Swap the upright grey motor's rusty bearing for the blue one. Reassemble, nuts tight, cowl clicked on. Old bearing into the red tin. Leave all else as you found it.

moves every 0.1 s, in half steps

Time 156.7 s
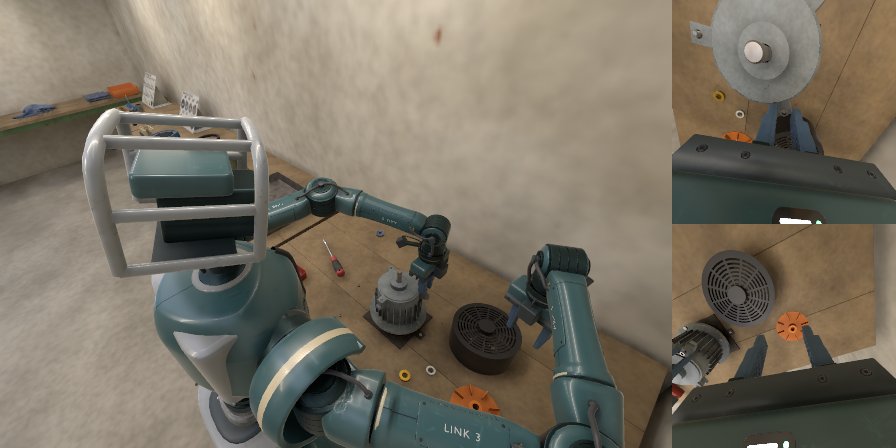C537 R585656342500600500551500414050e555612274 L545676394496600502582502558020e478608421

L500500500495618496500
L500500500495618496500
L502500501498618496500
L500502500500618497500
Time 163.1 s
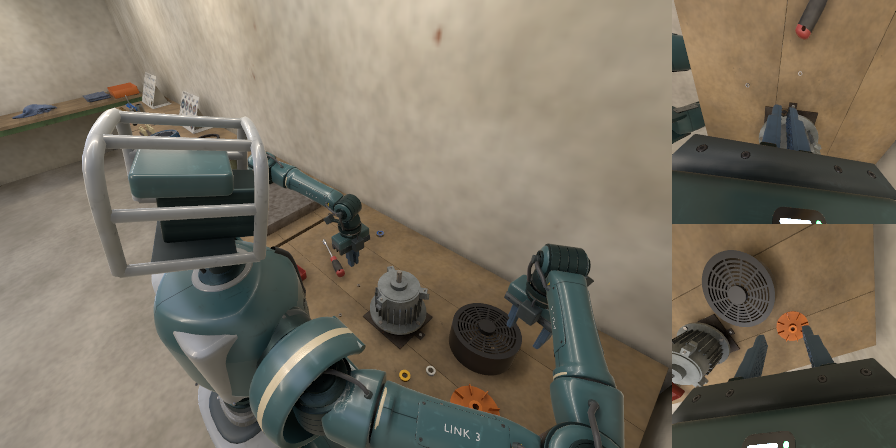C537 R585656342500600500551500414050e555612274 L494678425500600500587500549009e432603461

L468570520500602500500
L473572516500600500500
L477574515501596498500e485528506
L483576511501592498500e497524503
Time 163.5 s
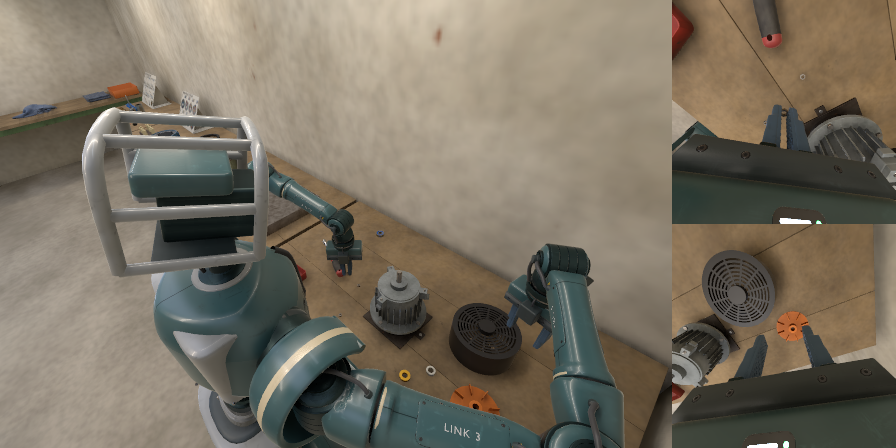C537 R585656342500600500551500414050e555612274 L488693428500600500598500481009e427610462

L487578510500586500500
L489578507502580501500
L493572505501572498500
L496566502501562498500
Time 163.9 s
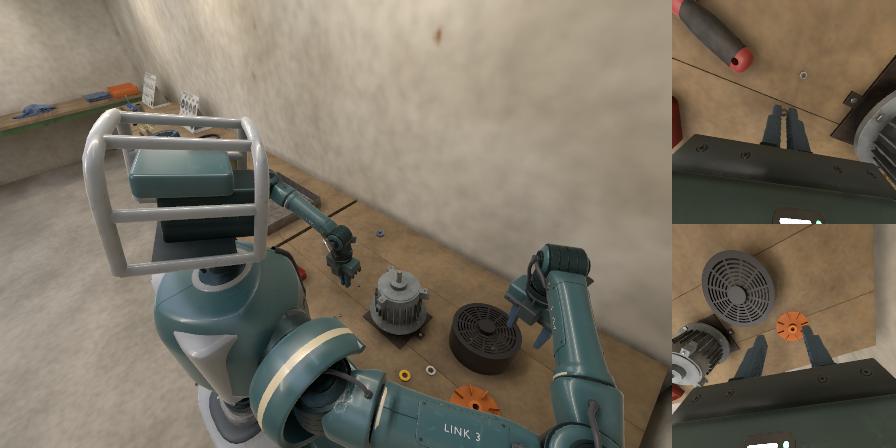C537 R585656342500600500551500414050e555612274 L486707429500600500577500436009e429617462

L499552502500538500500
L500536500500516500500
L500518500
hold
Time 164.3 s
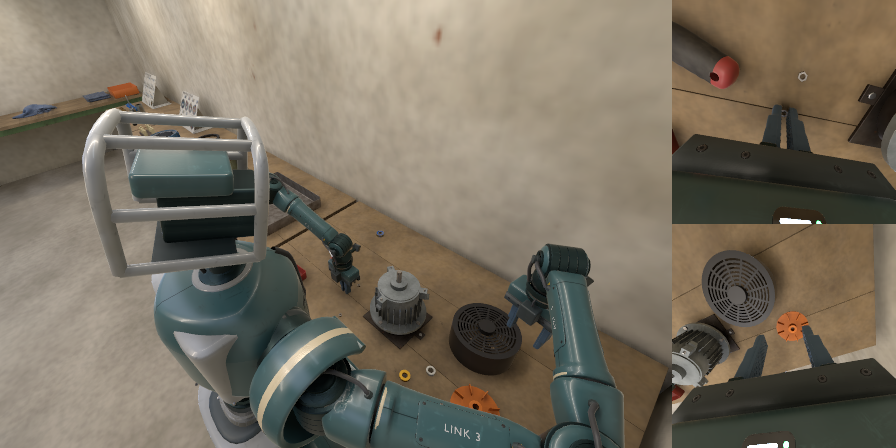C537 R585656342500600500551500414050e555612274 L486716429500600500564500424009e430621461

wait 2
L502500501
L502506501
L500510500
L500510500
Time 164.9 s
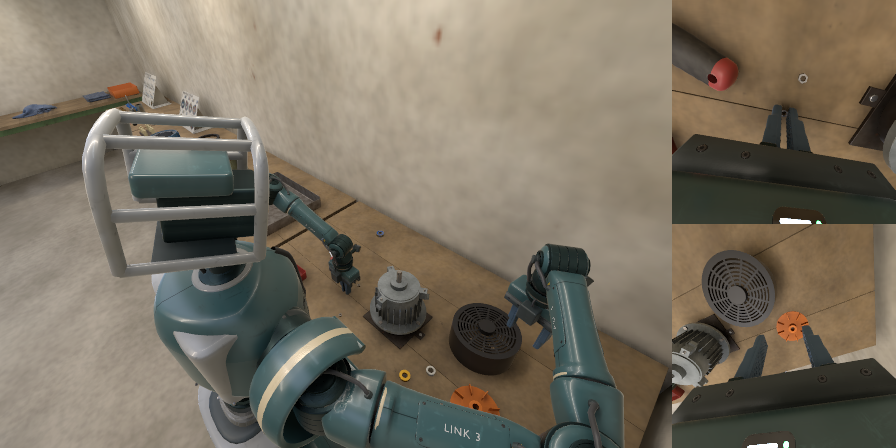C537 R585656342500600500551500414050e555612274 L486717429500600500565500424009e431622461

L500510500
L500500500
hold
hold
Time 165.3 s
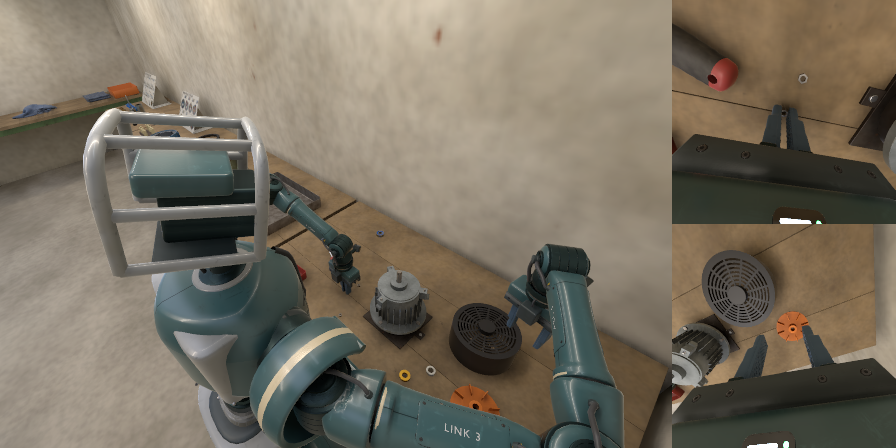C537 R585656342500600500551500414050e555612274 L486717429500600500565500424009e431622461

hold
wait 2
L500500500500500500540
L500500500500500500540
L500500500500500500540
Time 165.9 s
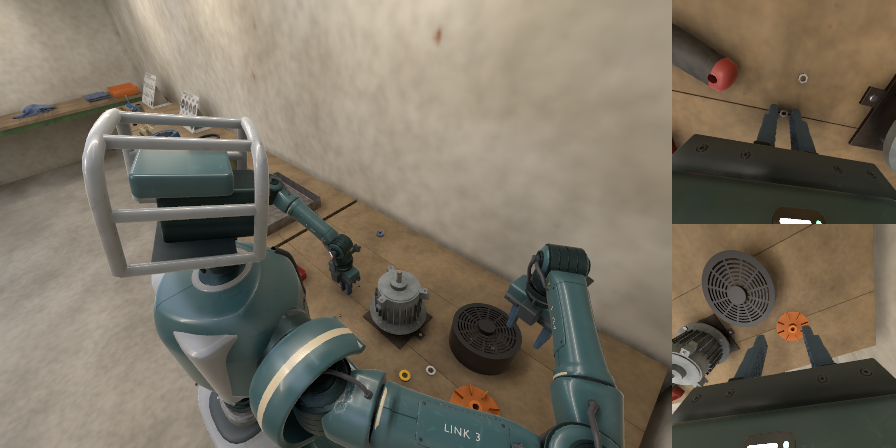C537 R585656342500600500551500414050e555612274 L486717429500600500565500424022e431622461

L500500500500500500540
L500500500500500500533
hold
hold
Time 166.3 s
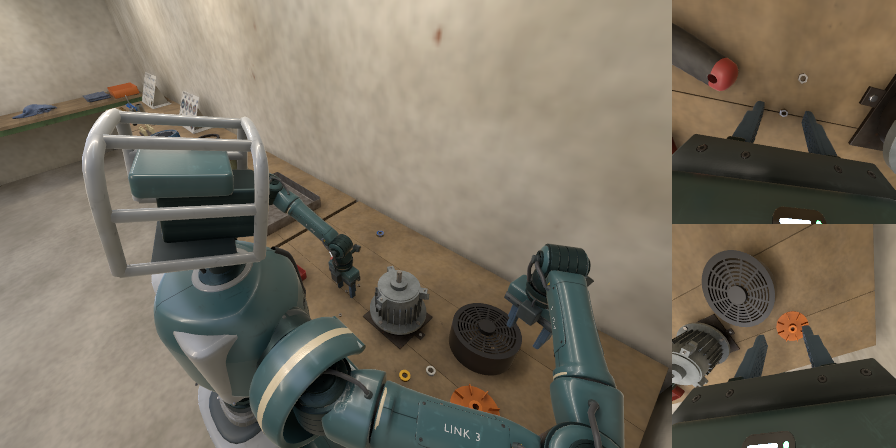C537 R585656342500600500551500414050e555612274 L486717429500600500565500424058e431622461

hold
hold
hold
L500496500
L500488500
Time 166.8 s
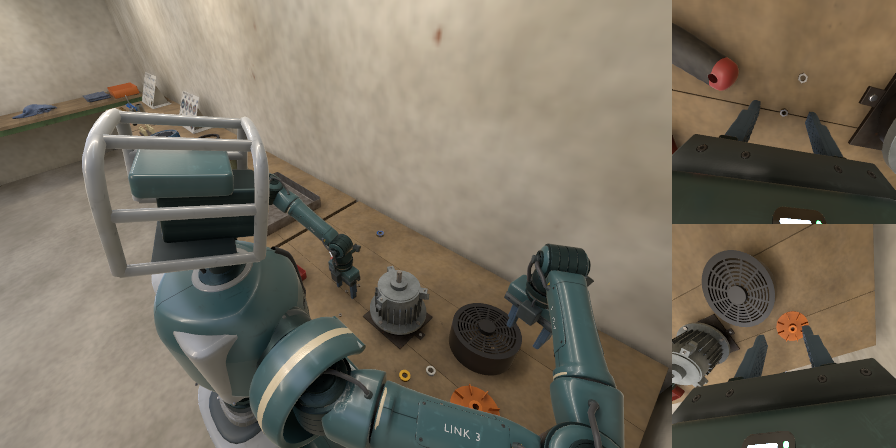C537 R585656342500600500551500414050e555612274 L486716429500600500565500424064e431622461

L503460497
L504420495
L512388492
L521374484
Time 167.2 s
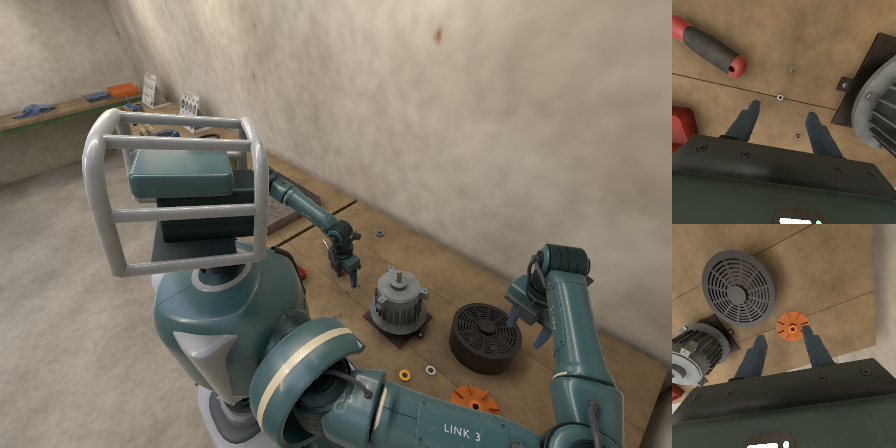C537 R585656342500600500551500414050e555612274 L487702428500600500565500424064e428614462

L529372478
L537372471e526436488
L544376466e537434481
L553380461e548440475
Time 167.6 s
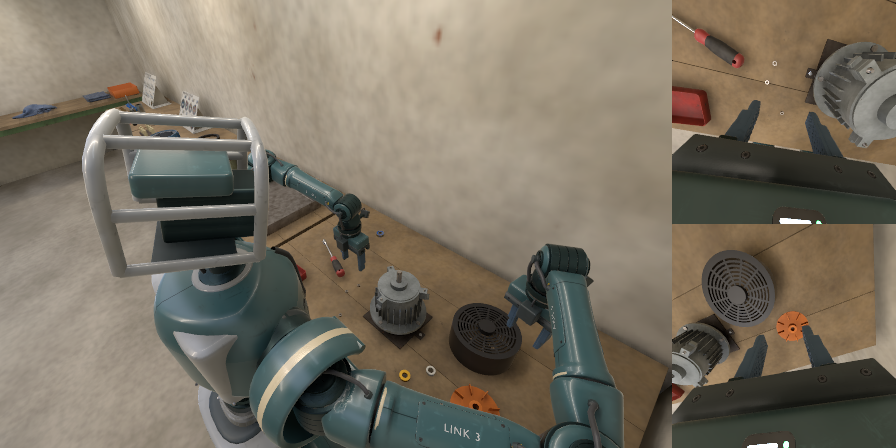C537 R585656342500600500551500414050e555612274 L495675423500600500565500424064e432601460

L560386457500502500500e557444467
L567392452
L575402445
L583416439
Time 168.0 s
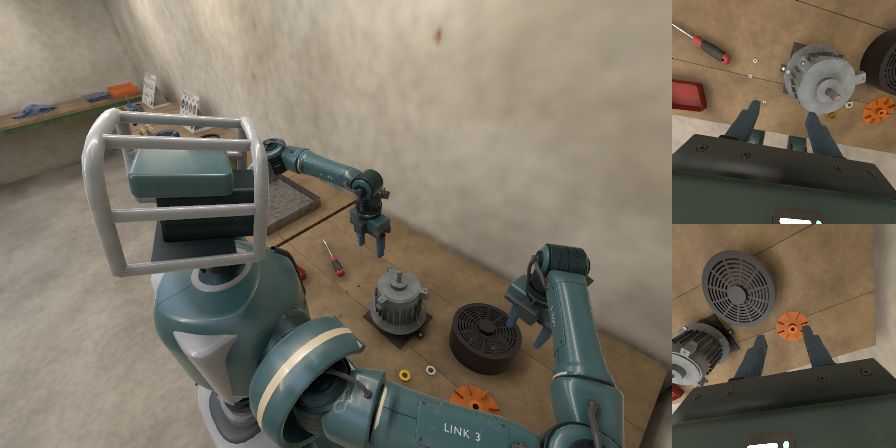C537 R585656342500600500551500414050e555612274 L509652413500600500564500423064e445590452

L584450437
L577494442
L562546458
L540592474
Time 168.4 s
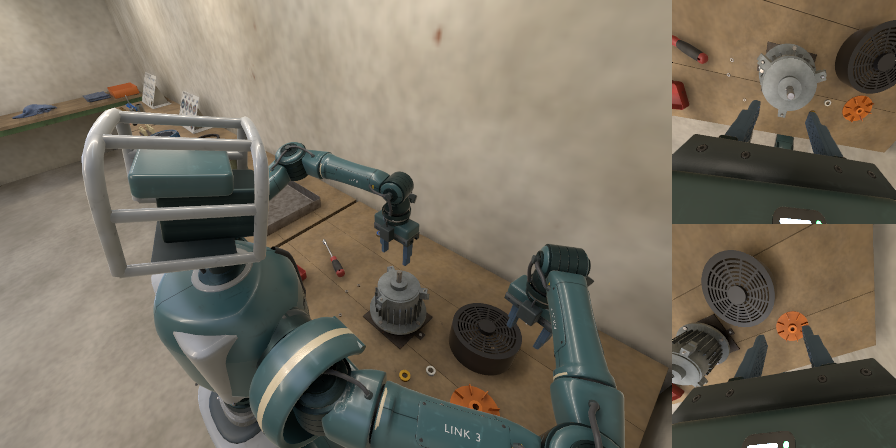C537 R585656342500600500551500414050e555612274 L526652401500600500564500423064e461590440

L520610488e527548489
L508598496
L502576501
L499564502
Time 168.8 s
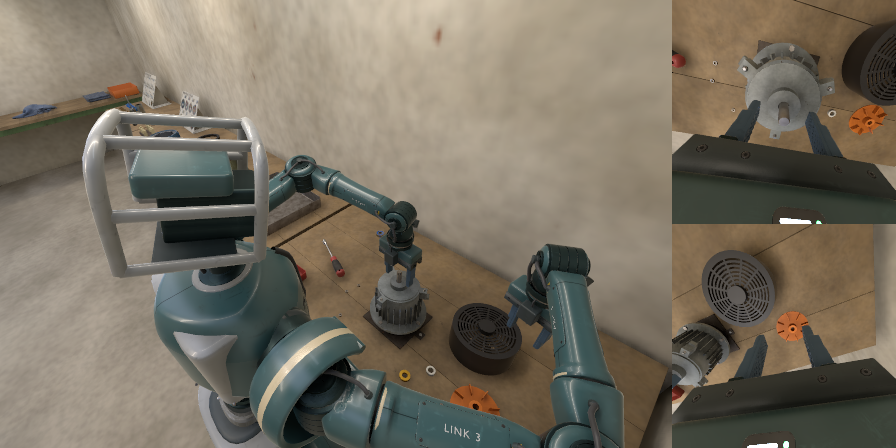C537 R585656342500600500551500414050e555612274 L527671400500600500564500423064e465599439

L499548502
L500528500
L502510501
L500504500
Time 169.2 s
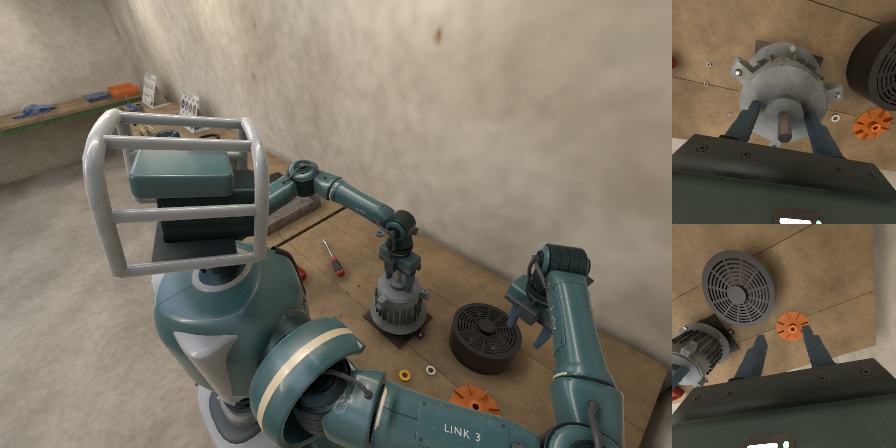C537 R585656342500600500551500414050e555612274 L527676400500600500564500423064e465603439

hold
hold
hold
L500498500500500500460
L500498500500500500460
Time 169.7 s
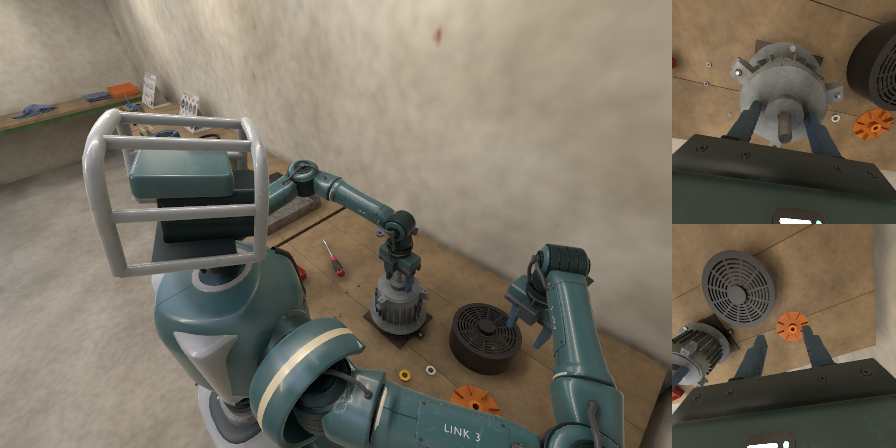C537 R585656342500600500551500414050e555612274 L527676400500600500564500423062e465603439

L500500500500500500460
L500500500500500500460
L500500500500500500490
L500500500500500500490
L500490500500500500490
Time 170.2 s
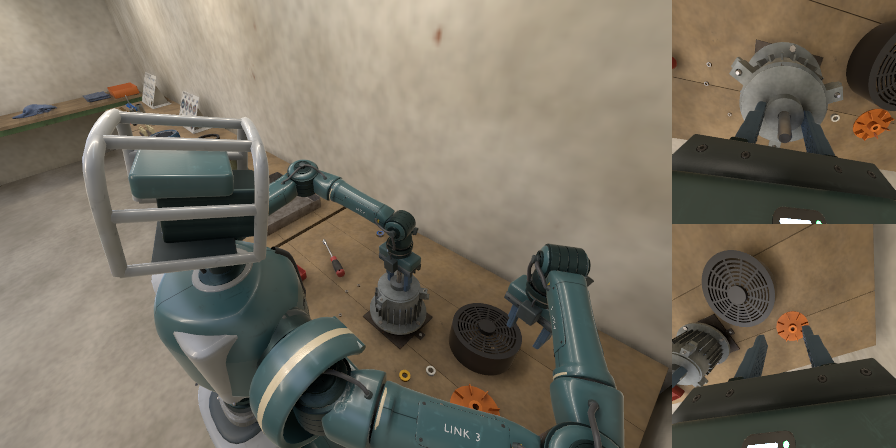C537 R585656342500600500551500414050e555612274 L527676400500600500564500423050e465603439

L500470500
L500446500
L500428500
L500424500
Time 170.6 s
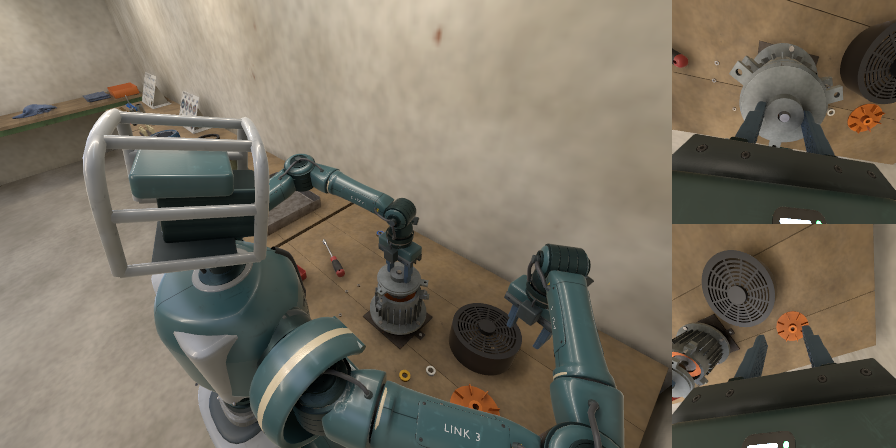C537 R585656342500600500551500414050e555612274 L527667400500600500564500423050e464598439

L500424500
L497434513
L495446537
L492464569500498500500
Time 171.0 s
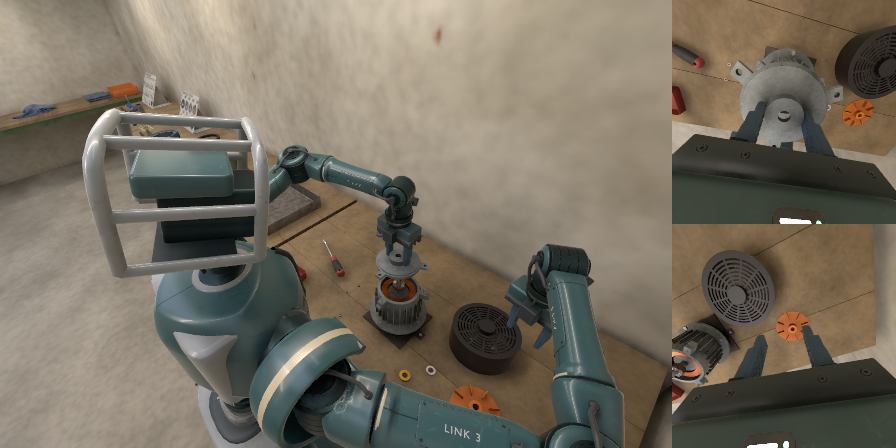C537 R585656342500600500551500414050e555612274 L527652405500600500564500423050e461592440

L487482599e455494538
L485504618500498500500e452504541
L483522622502496501500
L484540615
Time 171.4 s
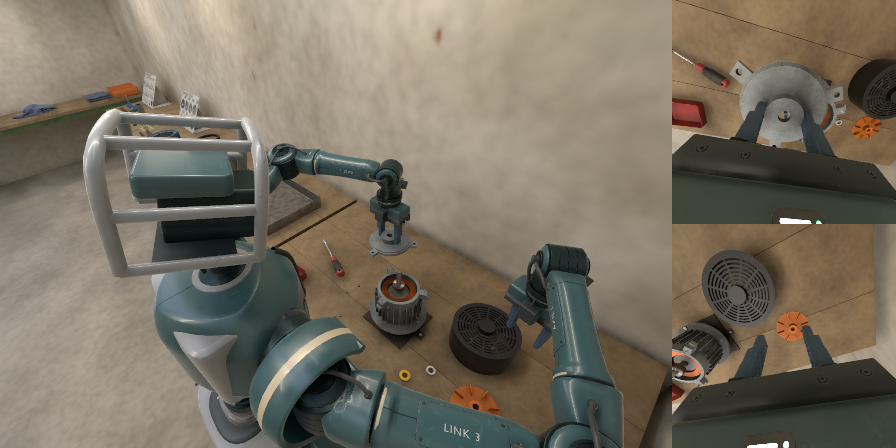C537 R585656342500600500551500414050e555612274 L523654428500600500566500425050e452593448

L487554609
L487570599500498500500
L488582592500496500500
L491594579
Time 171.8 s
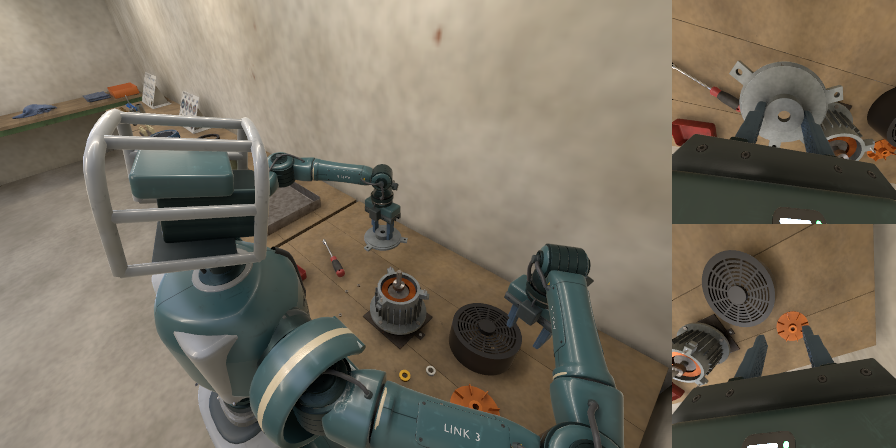C537 R585656342500600500551500414050e555612274 L521670449499600500567500426050e447602454

L493602564501498498500
L494610550501498498500
L496616539501496498500
L499616526e515560489
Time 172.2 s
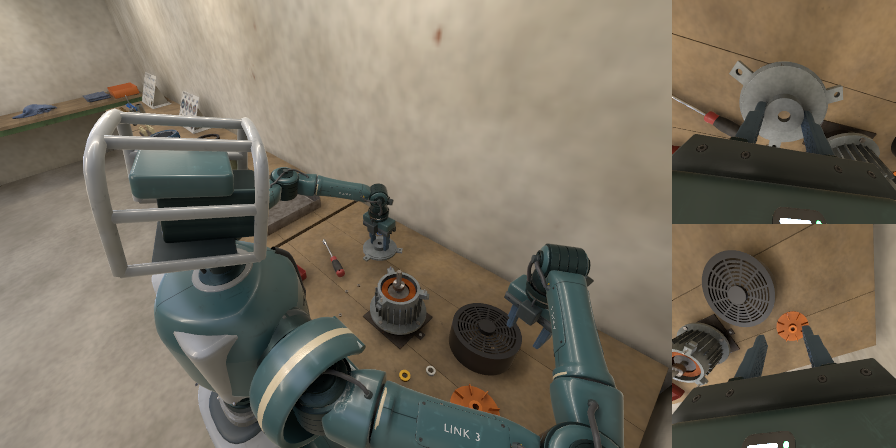C537 R585656342500600500551500414050e555612274 L519691458500600500568500427050e447615454

L501614514500498500500e521558481
L502592504e521552481
L500560500e512534486
L501528498e505516494
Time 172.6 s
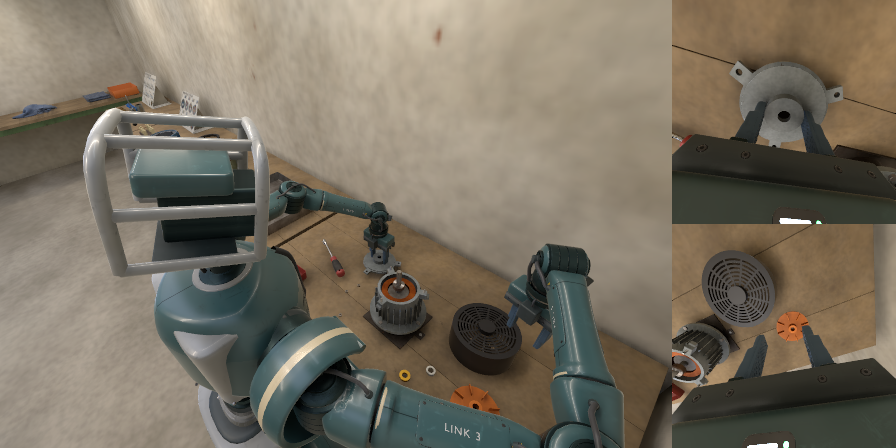C537 R585656342500600500551500414050e555612274 L519711460500600500569500427050e451625451

L501514498e504506495
hold
L501500498
hold
hold
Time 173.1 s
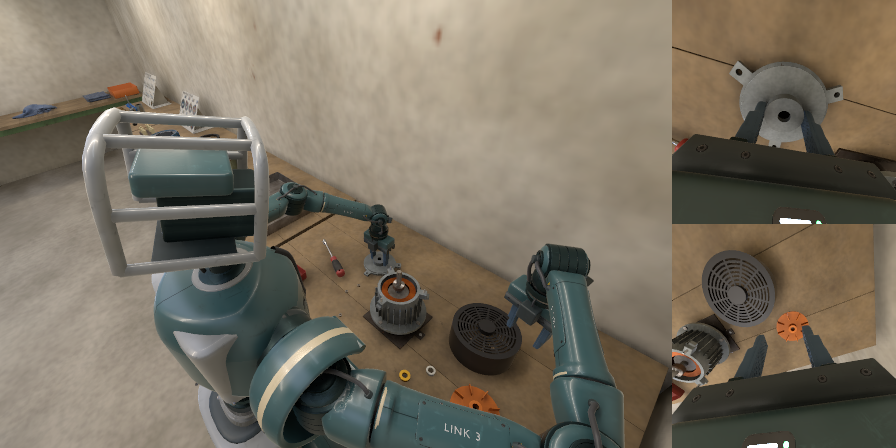C537 R585656342500600500551500414050e555612274 L519712460500600500569500427050e451626450

hold
L500500500
L500504500
L500508500
L500498500
hold
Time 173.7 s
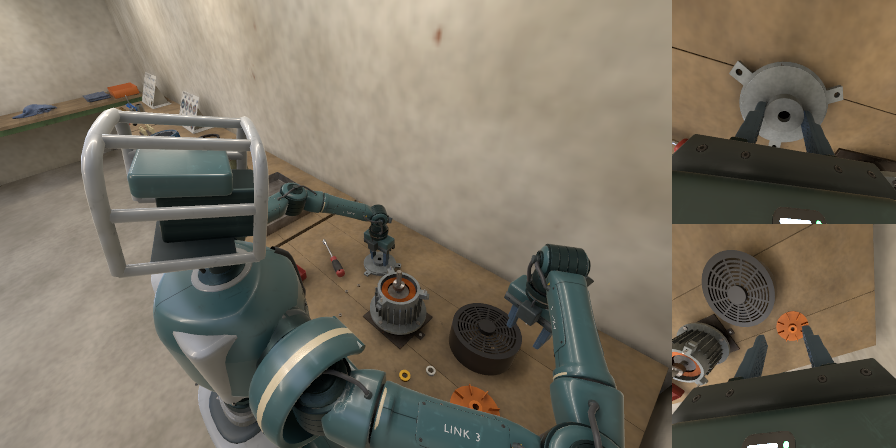C537 R585656342500600500551500414050e555612274 L519712460500600500569500427050e451626450

hold
hold
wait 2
L500500500500500500510
hold
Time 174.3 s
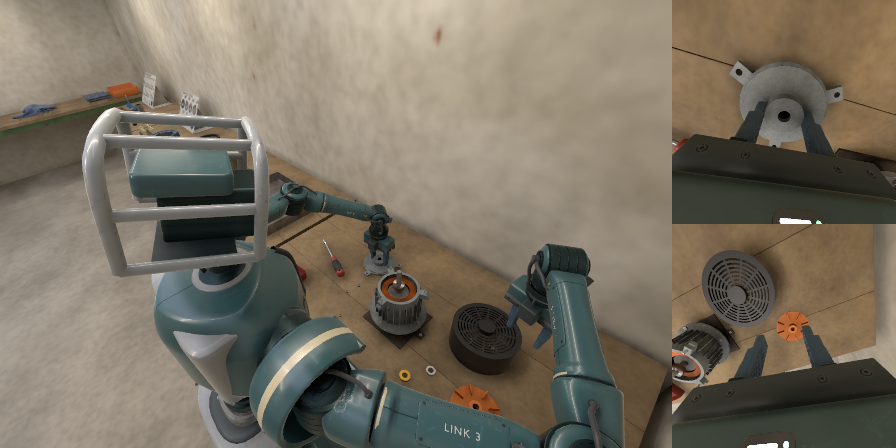C537 R585656342500600500551500414050e555612274 L519713460500600500569500427050e451626450

hold
hold
L500496500
L498482499
L500458494
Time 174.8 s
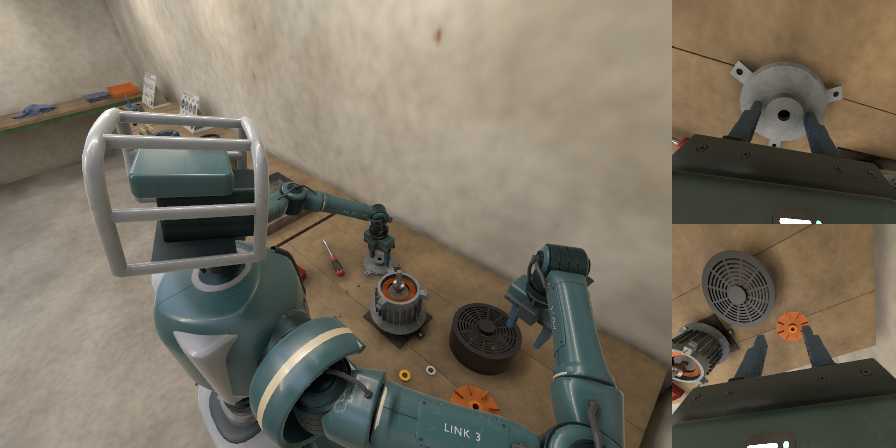C537 R585656342500600500551500414050e555612274 L519711460500600500569500427060e451626451

L502424479
L505400460500502500500
L507390445
L507392436
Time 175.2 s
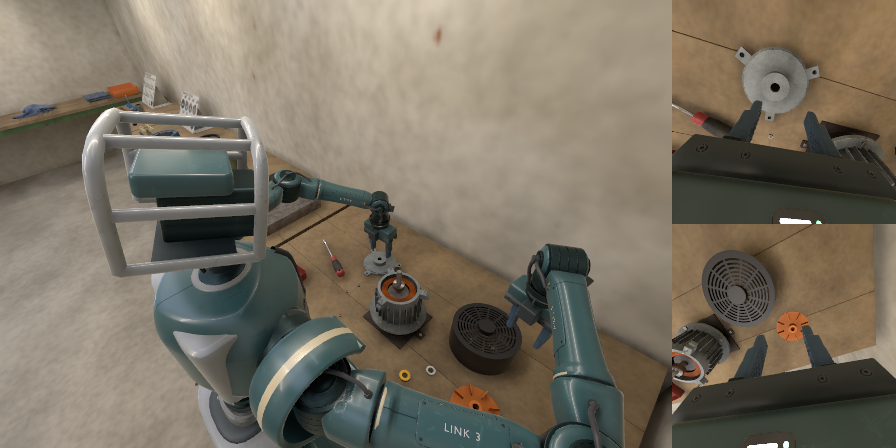C537 R585656342500600500551500414050e555612274 L520693453500600500568500427060e448615454

L508394428499502502500
L509396421
L510400417500504500500
L511404415e520444480
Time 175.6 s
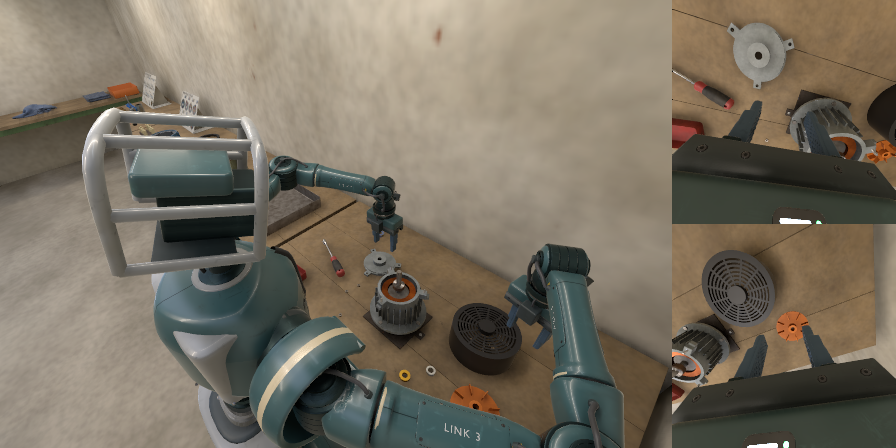C537 R585656342500600500551500414050e555612274 L522671437501600500567500426060e449603453

L511408412e526442472
L510414407499502502500
L513422398
L514440397499504502500
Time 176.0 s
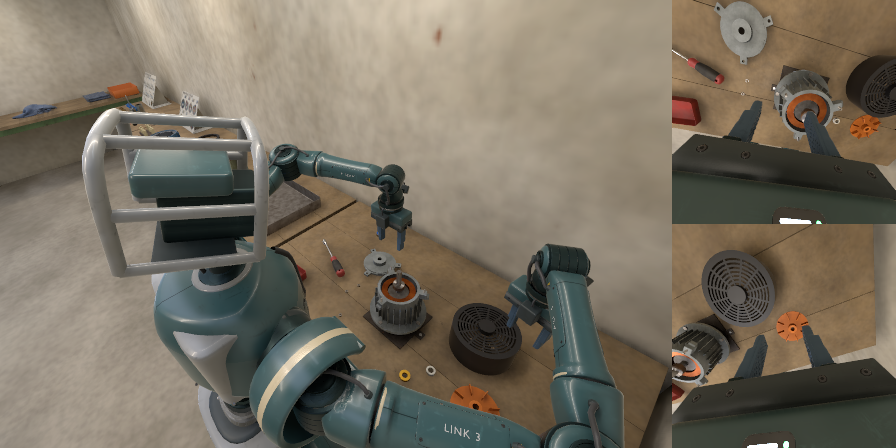C537 R585656342500600500551500414050e555612274 L525652418501600500566500425060e455592446

L513474404
L510516420
L507564445500502500500
L505592470
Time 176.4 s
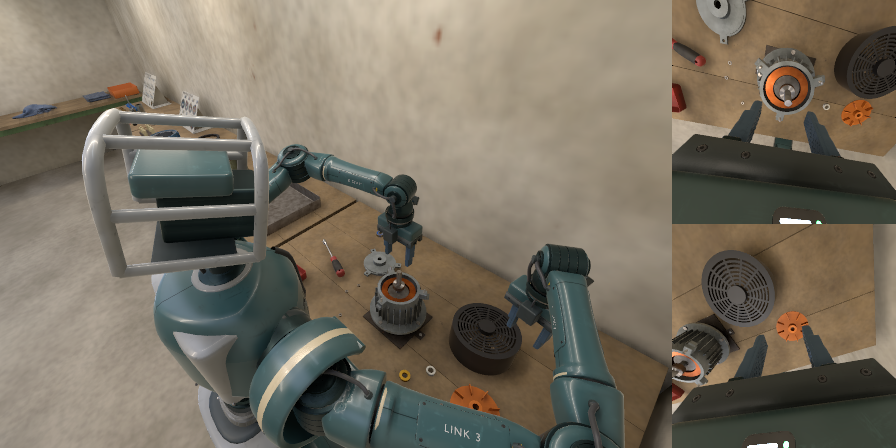C537 R585656342500600500551500414050e555612274 L527652402500600500565500424060e463592439

L503592490
L503578497
L500566500
L500554500
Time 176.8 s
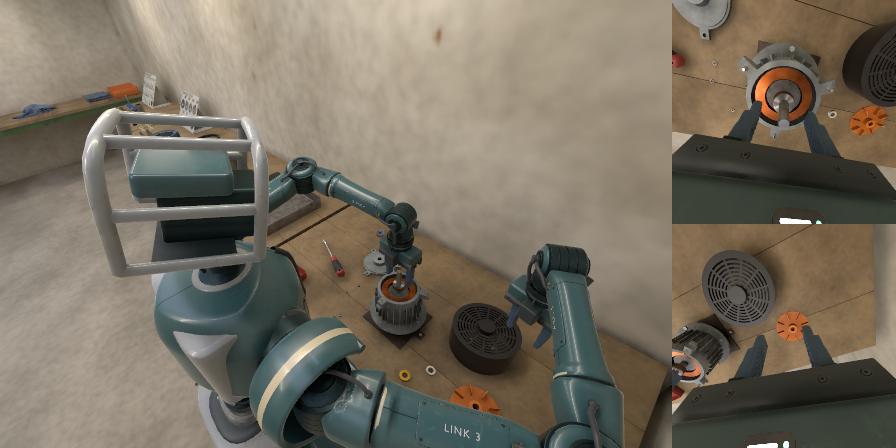C537 R585656342500600500551500414050e555612274 L527670400500600500564500423060e465601439

L500534500
L500516500
hold
hold
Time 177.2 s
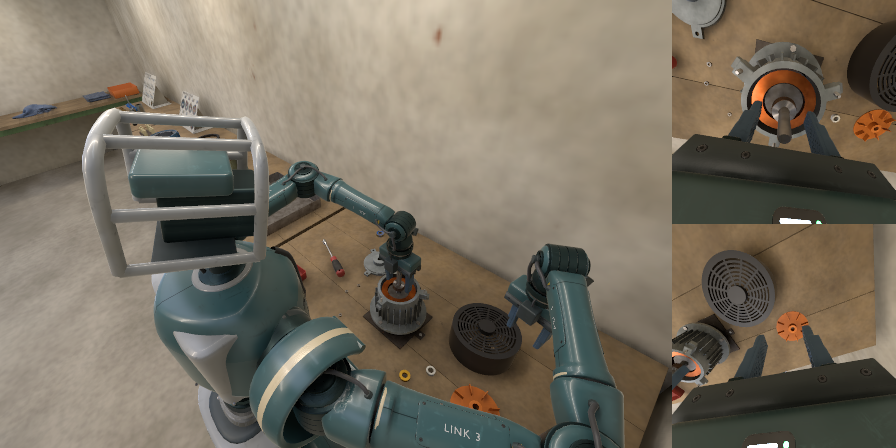C537 R585656342500600500551500414050e555612274 L527676400500600500564500423060e466604439

hold
L502500501500500500468
hold
L500500500
hold
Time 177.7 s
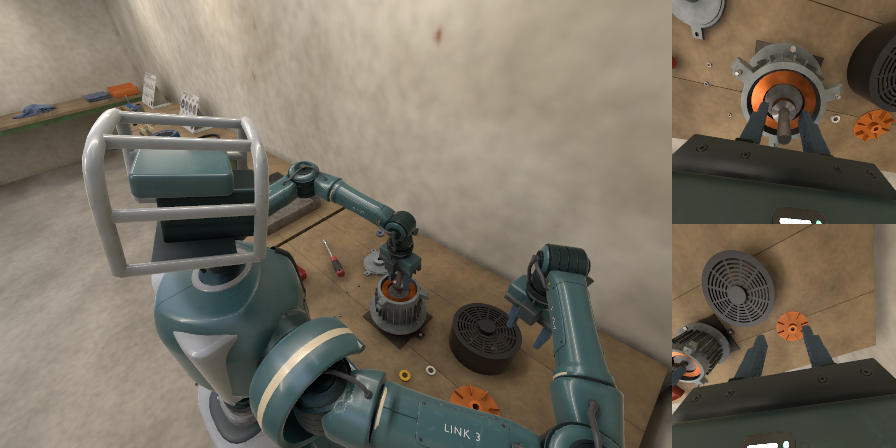C537 R585656342500600500551500414050e555612274 L527676400500600500564500423038e466604439

hold
hold
L500492500e497488500
L500468500500500500494
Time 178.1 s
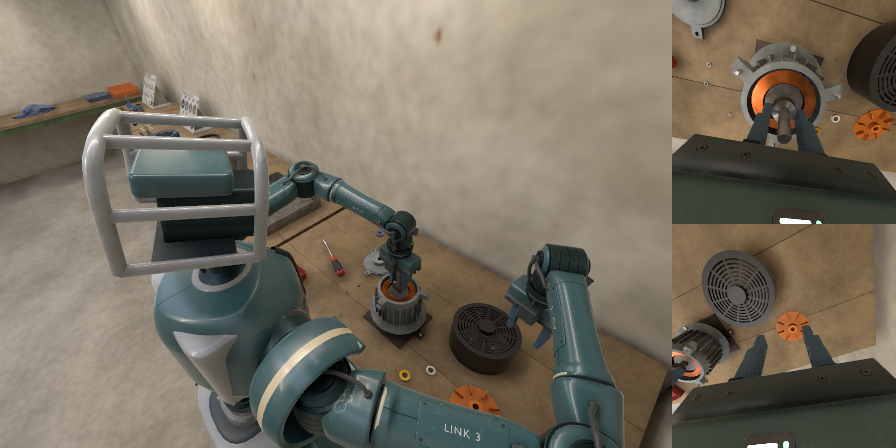C537 R585656342500600500551500414050e555612274 L527676400500600500564500424033e466603439

L500442500
L498422499
L490420502
L473432511
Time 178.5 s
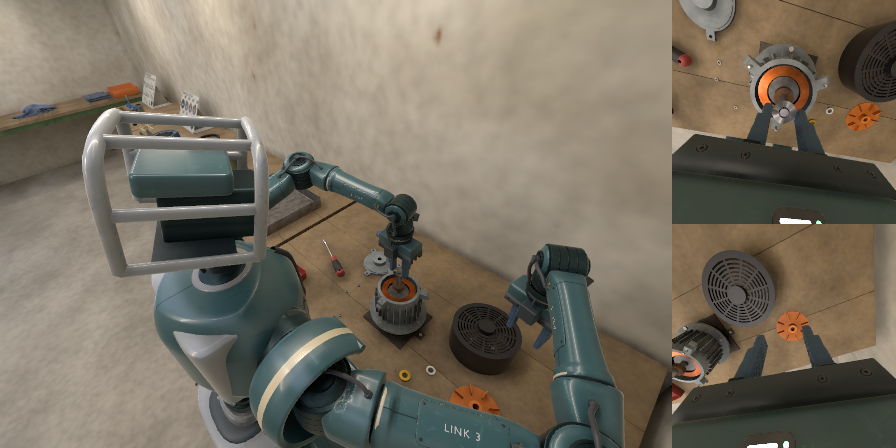C537 R585656342500600500551500414050e555612274 L527661400500600500564500423033e464596439

L445458522
L412494536
L392528545e413500566
L385552547e407514563
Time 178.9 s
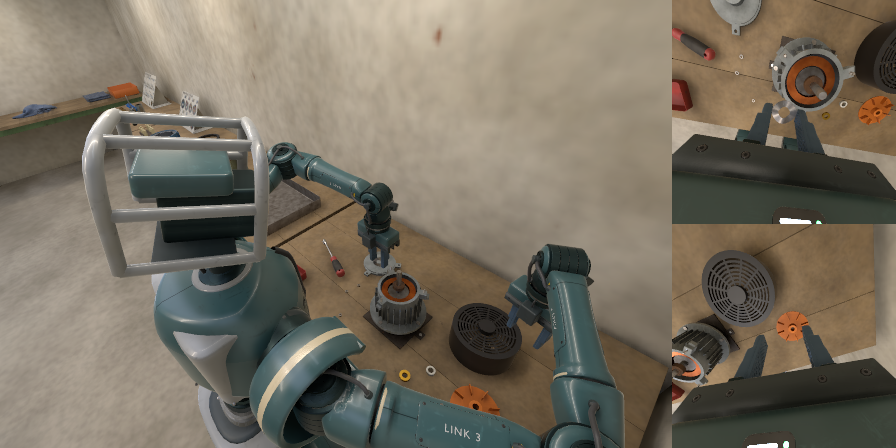C537 R585656342500600500551500414050e555612274 L511659406501600500564500423033e450593450

L389568545e408524556
L397582541e412534549
L405590538
L415600533
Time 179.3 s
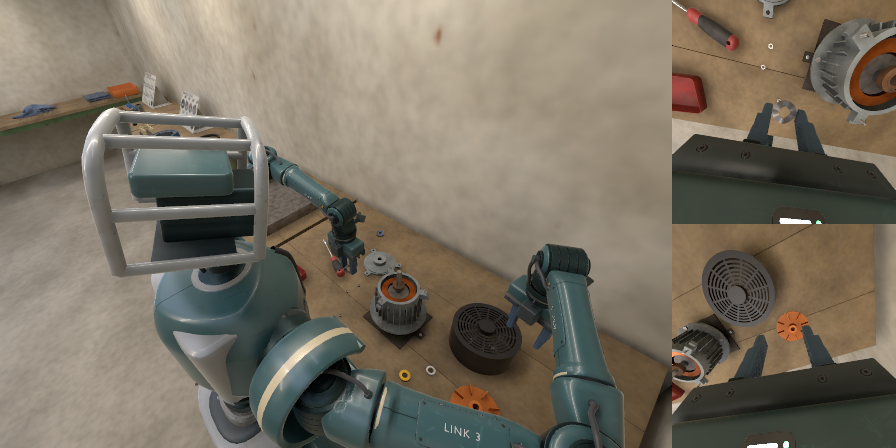C537 R585656342500600500551500414050e555612274 L489675415500600500564500423033e432599460

L426610529
L440618525
L454622521
L470624514e493560502
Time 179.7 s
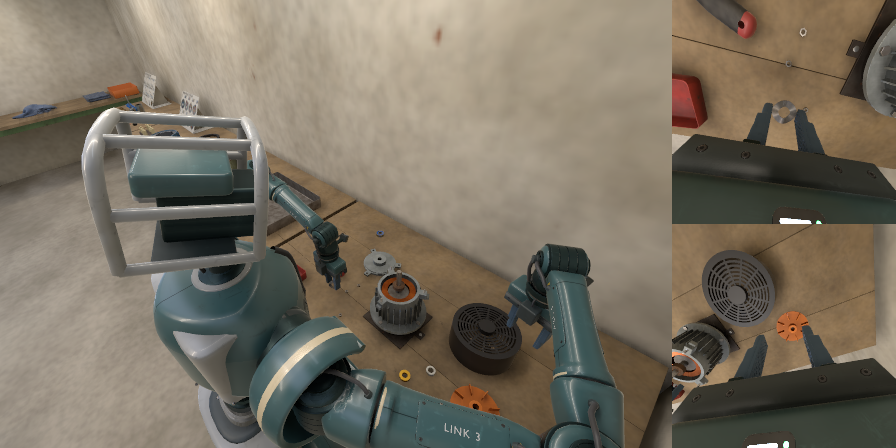C537 R585656342500600500551500414050e555612274 L476699420500600500564500423033e423612463

L482612509e508554496
L493576502e508540496
L499540502e505524497
L502518501498498499500e504506498
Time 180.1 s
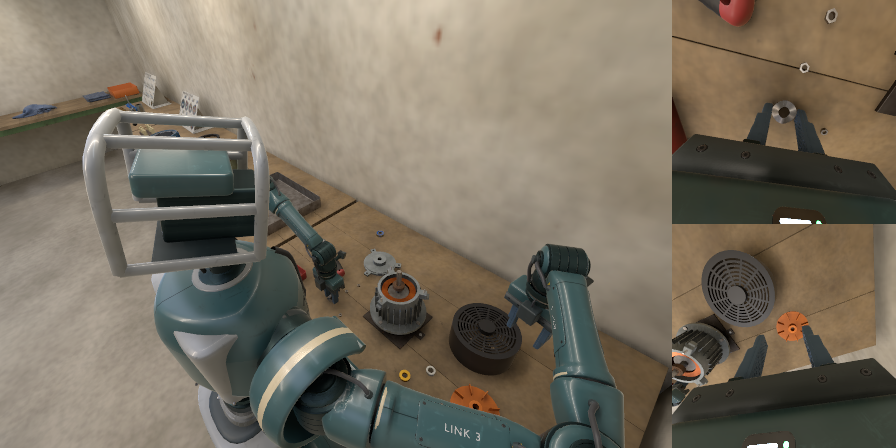C537 R585656342500600500551500414050e555612274 L473716421500600500564500423033e424621463

L500512500e500504500
L500506500500500500500
L500504500
hold
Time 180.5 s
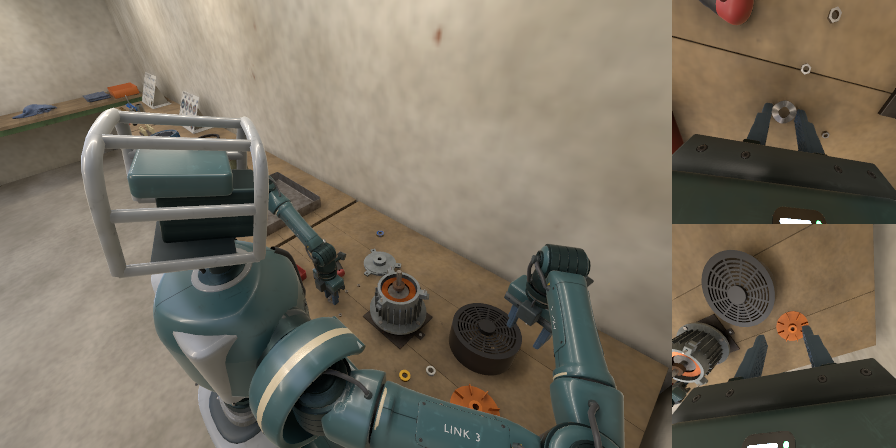C537 R585656342500600500551500414050e555612274 L473717421500600500564500424033e425621462

hold
L500500500
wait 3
L500500500500500500516
hold
hold
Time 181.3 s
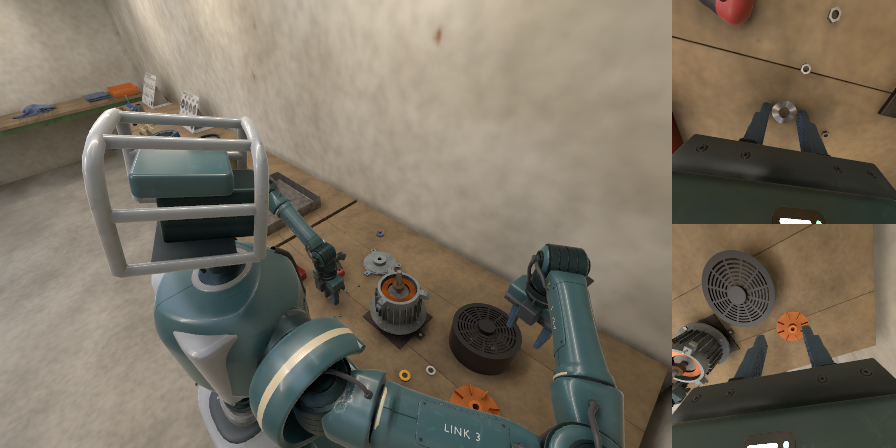C537 R585656342500600500551500414050e555612274 L473717421500600500564500424042e425621463

hold
hold
L500496500
L501484498
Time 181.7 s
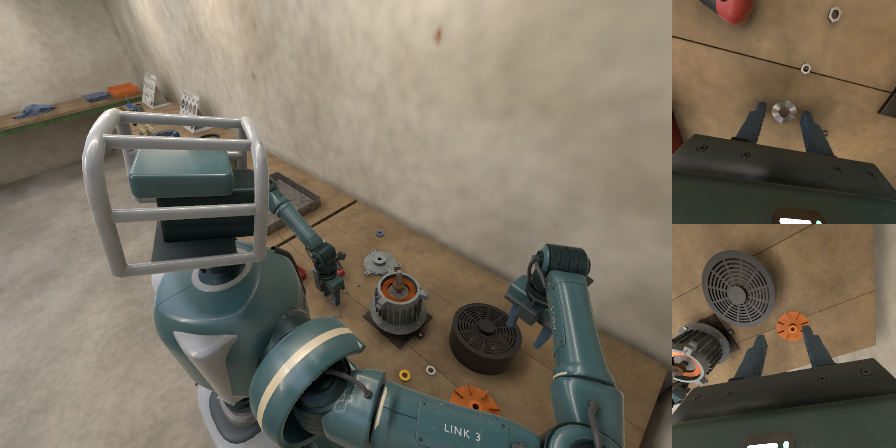C537 R585656342500600500551500414050e555612274 L473716421500600500564500424049e424621463

L504448498
L511414496
L521392491
L532386487
